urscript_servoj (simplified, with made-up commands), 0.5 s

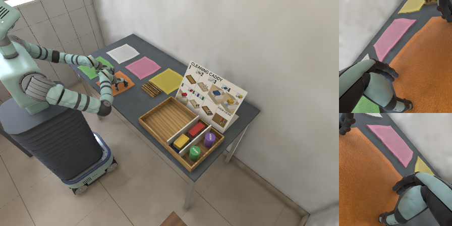R joints 43 32 -56 99 43 -90 94, 496 -94 826, 0 0 -100, 100 0 0, 53, tips 13 7 105, 18 72 105, 3 73 105. L joints 40 27 -51 97 40 -93 89, 498 82 826, 0 0 -100, -100 1 0, 53, tips 13 -7 105, 18 -72 106, 3 -72 105. Torso joints 289. Base. Camera 59 -1129 1858, 41 47 -78, 75 -66 0
right: servoj([0.7543, 0.5616, -0.9805, 1.7227, 0.7434, -1.5778, 1.6343])
right: rq_move(86)
right: set_thumb([0.013, 0.007, 0.105])
right: set_index([0.018, 0.072, 0.105])
right: set_middle([0.003, 0.073, 0.105])
left: servoj([0.6980, 0.4773, -0.8877, 1.6978, 0.6956, -1.6168, 1.5555])
left: rq_move(88)
left: set_thumb([0.013, -0.007, 0.105])
left: set_index([0.018, -0.072, 0.106])
left: set_middle([0.003, -0.072, 0.105])
set_torso([0.289])
set_base([0.000, 0.000, 0.0000])

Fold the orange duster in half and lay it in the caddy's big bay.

right: servoj([0.7485, 0.5547, -0.9958, 1.6971, 0.7162, -1.5425, 1.6297])
right: rq_move(84)
left: servoj([0.6902, 0.4744, -0.8998, 1.6744, 0.6700, -1.5795, 1.5478])
left: set_thumb([0.013, -0.006, 0.105])
left: set_middle([0.003, -0.072, 0.106])
set_base([0.000, 0.000, 0.0005])
